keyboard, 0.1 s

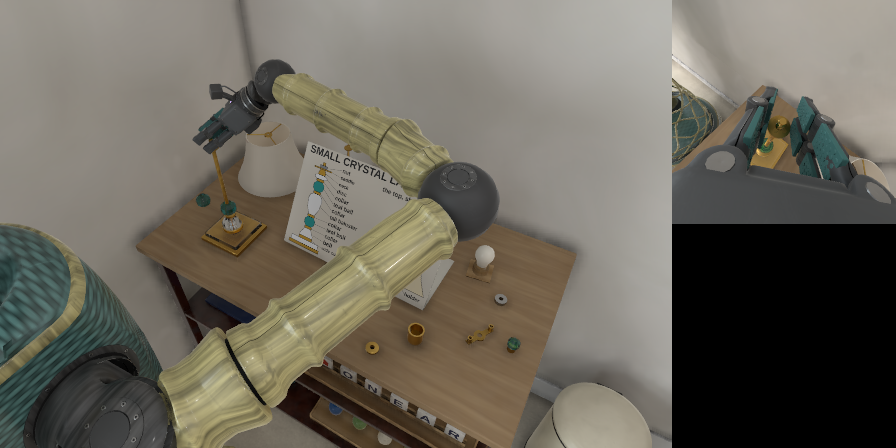R -310 620 906, -76 64 10, 13 0 99, 28. Base. Camera 943, -2 71 70, 100 3 0

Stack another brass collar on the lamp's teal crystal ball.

> f19 x11
